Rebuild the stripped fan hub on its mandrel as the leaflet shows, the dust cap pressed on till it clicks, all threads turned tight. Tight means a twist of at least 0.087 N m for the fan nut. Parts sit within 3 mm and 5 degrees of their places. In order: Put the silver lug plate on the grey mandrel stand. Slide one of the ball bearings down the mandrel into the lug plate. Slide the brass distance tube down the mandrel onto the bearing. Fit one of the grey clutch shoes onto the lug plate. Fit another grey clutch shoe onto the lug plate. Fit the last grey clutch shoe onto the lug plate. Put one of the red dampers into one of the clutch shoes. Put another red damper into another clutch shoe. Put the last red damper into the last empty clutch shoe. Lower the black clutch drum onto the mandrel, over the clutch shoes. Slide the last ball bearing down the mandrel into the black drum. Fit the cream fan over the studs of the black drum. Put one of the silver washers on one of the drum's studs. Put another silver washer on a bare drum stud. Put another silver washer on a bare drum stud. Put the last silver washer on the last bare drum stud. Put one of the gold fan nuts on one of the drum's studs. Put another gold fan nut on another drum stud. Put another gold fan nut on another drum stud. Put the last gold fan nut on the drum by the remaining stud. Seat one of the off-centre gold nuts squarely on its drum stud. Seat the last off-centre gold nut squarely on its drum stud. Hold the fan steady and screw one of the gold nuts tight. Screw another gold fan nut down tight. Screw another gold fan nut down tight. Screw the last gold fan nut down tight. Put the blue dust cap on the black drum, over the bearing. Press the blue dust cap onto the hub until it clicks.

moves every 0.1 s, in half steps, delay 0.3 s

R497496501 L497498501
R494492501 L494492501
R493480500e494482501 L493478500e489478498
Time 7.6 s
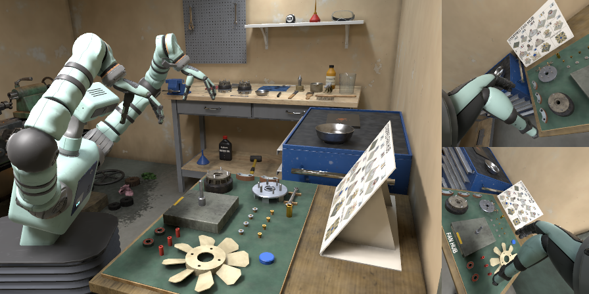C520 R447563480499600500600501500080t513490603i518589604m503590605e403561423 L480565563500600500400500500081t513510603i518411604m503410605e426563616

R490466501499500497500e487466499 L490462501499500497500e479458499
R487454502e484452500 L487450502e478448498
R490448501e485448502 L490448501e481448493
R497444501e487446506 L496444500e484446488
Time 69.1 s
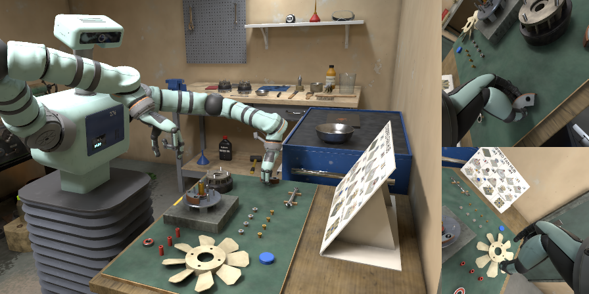C520 R465582465500600500592500462031t512509604i513569605m505537562e387516428 L541643558513594532537466587021t513479604i520445605m505446605e492582610

L491462492498494499500m500514494
L480450479498484499500t502477491
L469454467499476502500m500513494e502468504
L462466458497468501500
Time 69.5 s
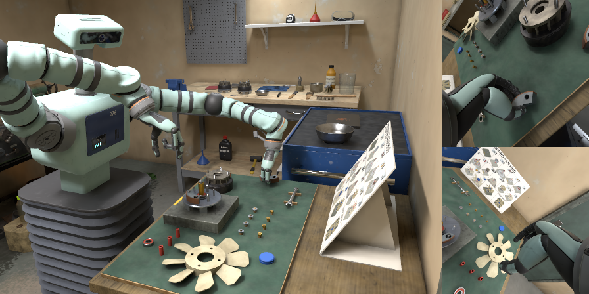C520 R465582465500600500592500462031t512509604i513569605m505537562e387516428 L541641558513594532537466587016t513475604i520446605m505446605e492581611

L460476454497464501500
L458480453496464502500
L458480453494466501500
L460480454496466500500
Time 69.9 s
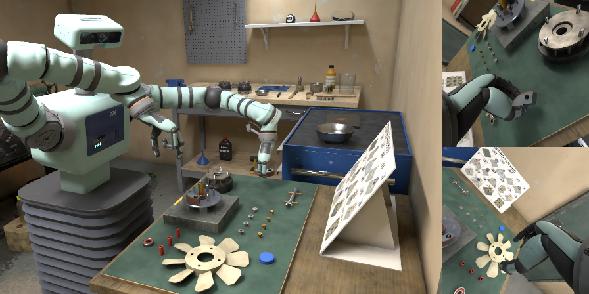C520 R465582465500600500592500462031t512509604i513569605m505537562e387516428 L535633551508594532520467592016t513475604i520446605m506446605e492575613

L460478454496464500500
L457478455497464501500
L457478455497464501500
L458478453496464500500
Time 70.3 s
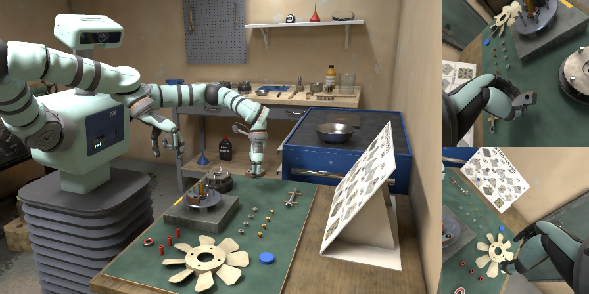C520 R465582465500600500592500462031t512509604i513569605m505537562e387516428 L526629540499595531495469595016t513475604i520446605m506446605e492571613

L458478453496466500500
L457480455496466500500
L459478456496464500500
L457478455497464498500
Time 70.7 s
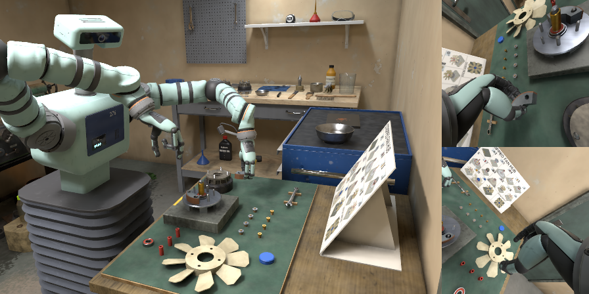C520 R465582465500600500592500462031t512509604i513569605m505537562e387516428 L517625530491596527468472591016t513475604i520446605m506446605e493567609

L457480455497464498500
L457480455497464498500
L457478455497464498500
L459478456497466498500
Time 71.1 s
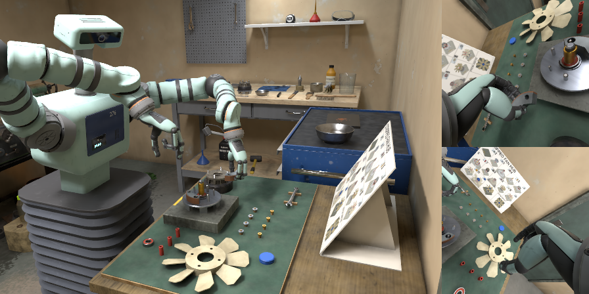C520 R465582465500600500592500462031t512509604i513569605m505537562e387516428 L507621519485597521445474579016t513475604i520446605m506446605e494562602

L459480456497466498500
L457482455499464497500
L463496461499468497500
L473518472498478499500
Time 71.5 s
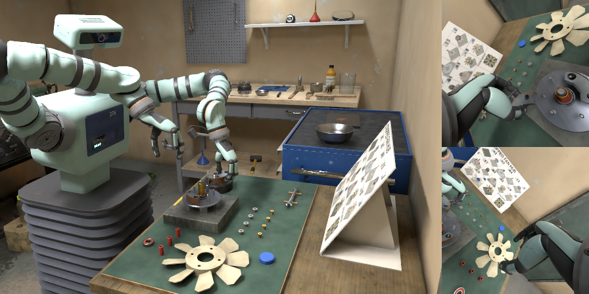C520 R465582464500600500592500462031t512509604i513569605m505537562e387516428 L498617509482597514425477562016t513475604i520446605m506446605e494556591

L485522486498488499500
L494514499t501477491
hold
hold
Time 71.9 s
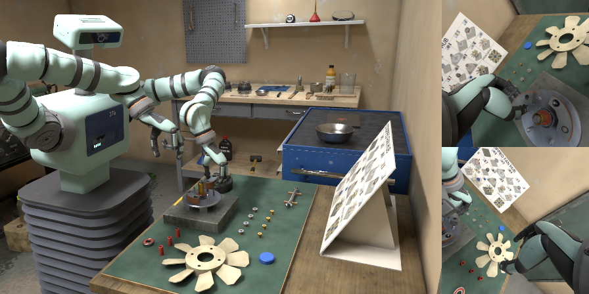C520 R465582464500600500592500462031t512509604i513569605m505537562e387516428 L491617500481598509413479544016t513475604i520446605m506446605e493552578

hold
hold
hold
hold
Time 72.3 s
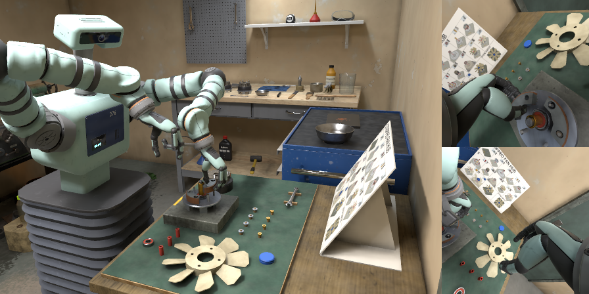C520 R465582464500600500592500462031t512509604i513569605m505537562e387516428 L490620499481598509412479542016t512475604i520446605m506446605e493553577

L501498503
hold
hold
L498496503
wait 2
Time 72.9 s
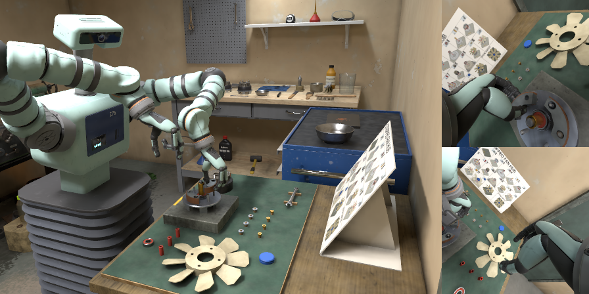C520 R465582464500600500592500462031t512509604i513569605m505537562e387516428 L490620499481598509412479542016t512475604i520446605m506446605e493553577

L498500499
L498504499502500501500
L497506501
L497504501
L499504502
L499508502
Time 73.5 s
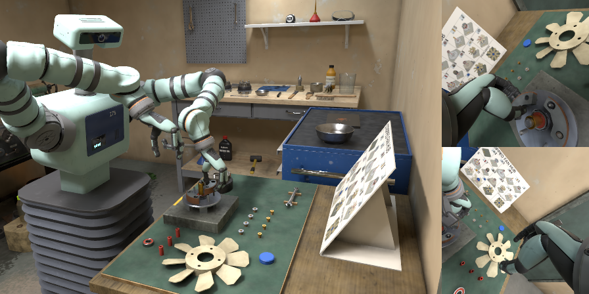C520 R465582464500600500592500462031t512509604i513569605m505537562e387516428 L490621499480598509412478542016t512475604i520446605m506446605e493553577

L498518503
L496524502
L497518501
L498510503
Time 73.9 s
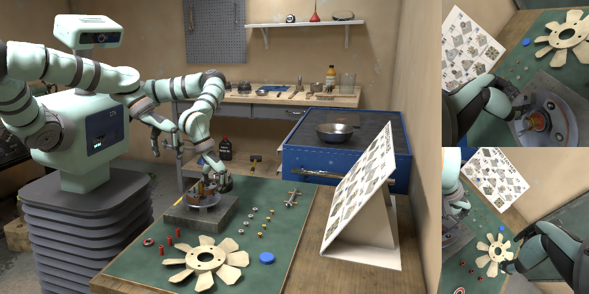C520 R465582464500600500592500462031t512509604i513569605m505537562e387516428 L490623499480598509412478542016t512475604i520447605m506446605e493554576

L498510503
hold
hold
L498496503t503476491m499511496
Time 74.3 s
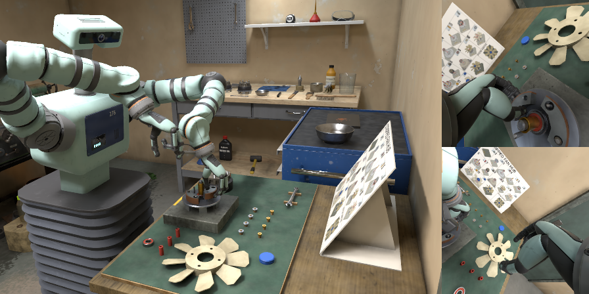C520 R465582464500600500592500462031t512509604i513569605m505537562e387516428 L490626499481598509412479542016t512475604i519447605m506447604e493557576

L496486502
L496476502
L498472503
L498480503
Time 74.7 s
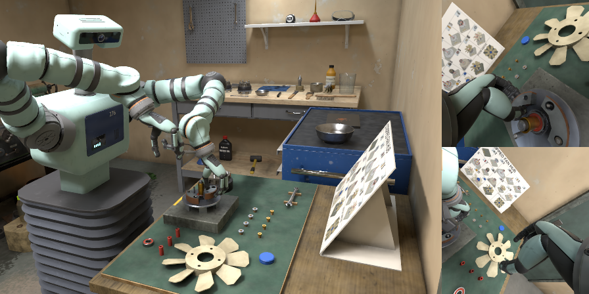C520 R465582464500600500592500462031t512509604i513569605m505537562e387516428 L490625499481598509412478542016t512475604i519447605m506447604e493557576

L496488502
hold
hold
hold
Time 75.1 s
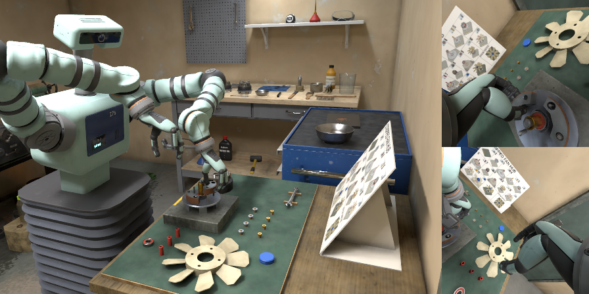C520 R465582464500600500592500462031t512509604i513569605m505537562e387516428 L490621499481598509412478542016t512475604i519447605m506447605e493554576

hold
L499496502501500498500
L497496501502500497500
L497496501502502497500
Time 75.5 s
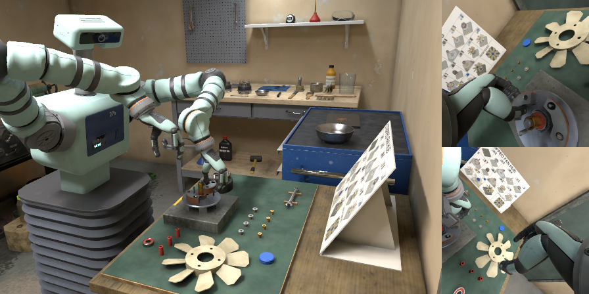C520 R465582464500600500592500462031t512509604i513569605m505537562e387516428 L490621499480598509412478542016t512475604i519447605m506447605e493554576

L497498501502502497500
L499498502502500497500
L499496502502500497500
L497496501503500495500
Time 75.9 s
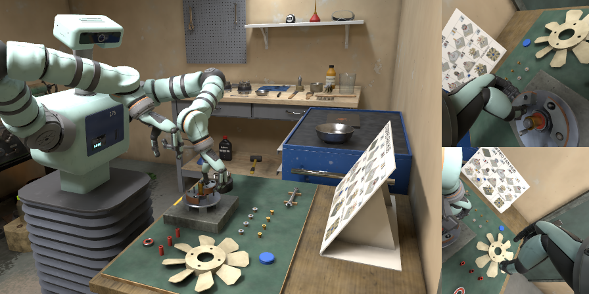C520 R465582464500600500592500462031t512509604i513569605m505537562e387516428 L490621499483598511412479542016t512475604i519447605m506447605e492553575

hold
L496502502501500498500
L498508503
L499514502
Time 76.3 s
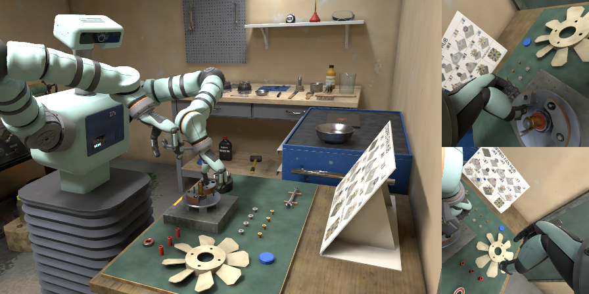C520 R465582464500600500592500462031t512509604i513569605m505537562e387516428 L490621499486598513411481542016t512475604i519447605m506447605e492552574

L499520502
L496522502
L497516501
L496514502
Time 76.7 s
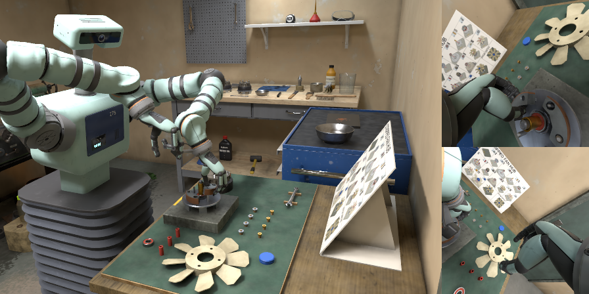C520 R465582464500600500592500462031t512509604i513569605m505537562e387516428 L490624499486598513411482542016t511475604i519447605m506447605e492553573

Lt505477491
hold
hold
hold
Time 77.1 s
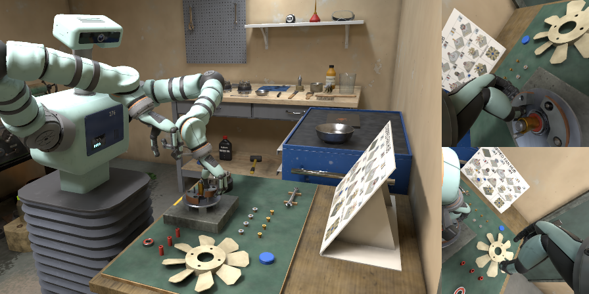C520 R465582465500600500592500462031t512509604i513569605m505537562e387516428 L490626499487598513411482542015t511475604i519448604m506448604e492555573

hold
L496496502
L496486502
L496478502
L497472501
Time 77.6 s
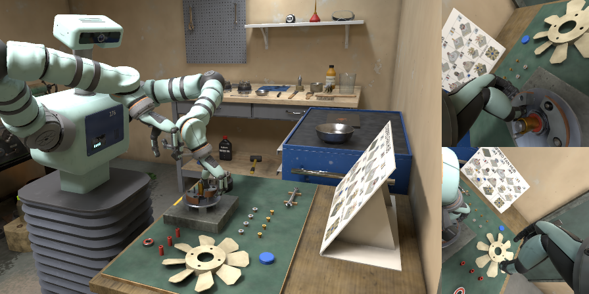C520 R465582464500600500592500462031t512509604i513569605m505537562e387516428 L490626499486598513411482542015t512476604i519448604m505448604e492555573

L497478501
hold
hold
hold
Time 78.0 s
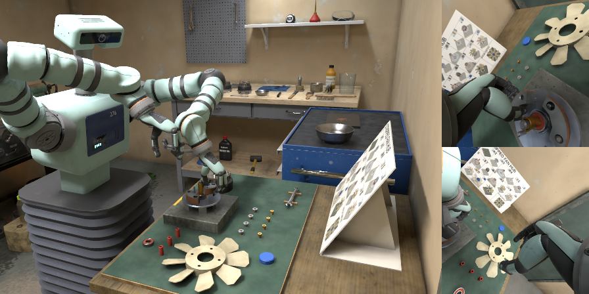C520 R465582464500600500592500462031t512509604i513569605m505537562e387516428 L490622499486598513411482542016t513475604i519447605m506448605e492553573

hold
L498484503
L498470503
L502454508
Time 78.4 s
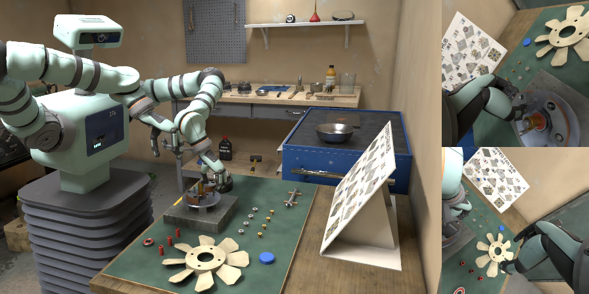C520 R465582464500600500592500462031t512509604i513569605m505537562e387516428 L490621499486598514411482542016t513475604i519447605m506448605e492552573

L510448518
L527480540497500501500
L542522561496500502500
L549542573
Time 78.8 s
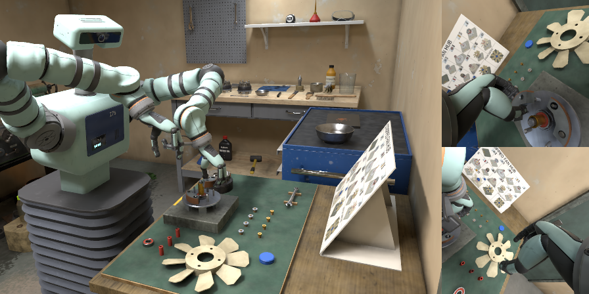C520 R465582464500600500592500462031t512509604i513569605m505537562e387516428 L490616499486598513411482542016t513475604i519447605m506448605e491549575

L549546573499500502500
L547546569496498502500
L545546568
L544550567497500501500
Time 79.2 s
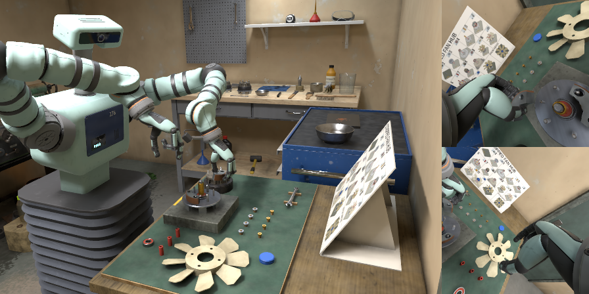C520 R465582464500600500592500462031t512509604i513569605m505537562e387516428 L499618511485598512411481542016t513475604i519447605m506448605e494551588

L541552560497500501500
L527550540
L512542519
L503524507500500500500t502477491i499512495
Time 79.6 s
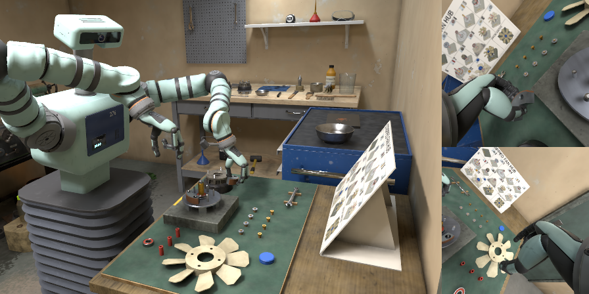C520 R465582464500600500592500462031t512509604i513569605m505537562e387516428 L510629525483598509411481542016t513475604i519447605m506448605e494560604

L499508502
hold
hold
L497496501
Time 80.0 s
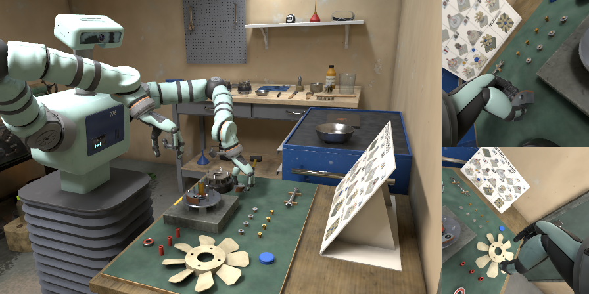C520 R465582465500600500592500462031t512509604i513569605m505537562e387516428 L514639531483598509411481542016t513475604i520447605m506448605e494566608

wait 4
L496496500
hold
hold
hold
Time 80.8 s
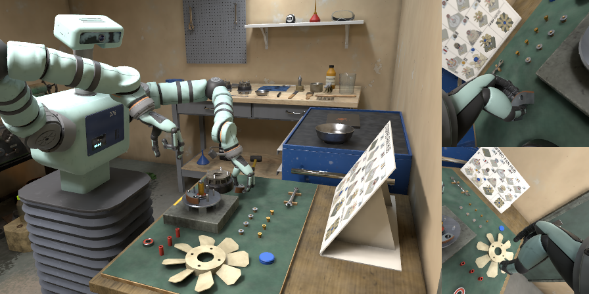C520 R465582464500600500592500462031t512509604i513569605m505537562e387516428 L514639531483598509411481542015t513475604i520448604m506448605e494566608

L500498500
L500502500
L497506501
L497506501
L497506501
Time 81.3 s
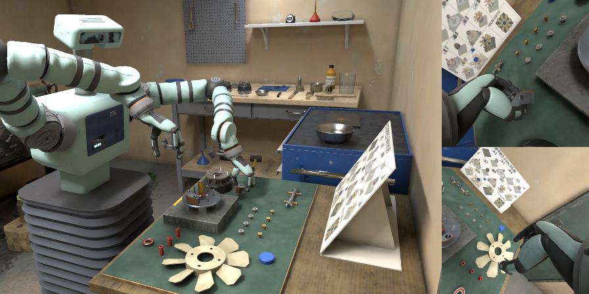C520 R465582464500600500592500462031t512509604i513569605m505537562e387516428 L514639531483598509411481542015t513475604i520448604m506448605e494566608

L497506501
L499504502
L499504502
L497502501
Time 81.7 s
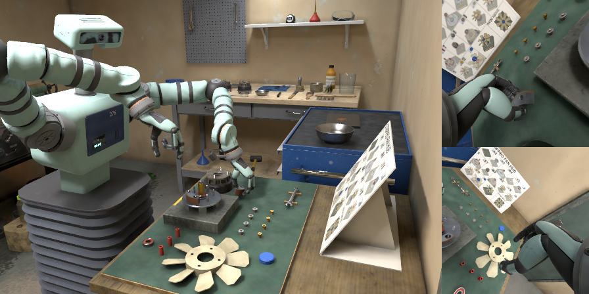C520 R465582464500600500592500462031t512509604i513569605m505537562e387516428 L513641531483598509411481542015t513475604i520448604m506448605e494567607

L497500501
hold
L499498502
hold
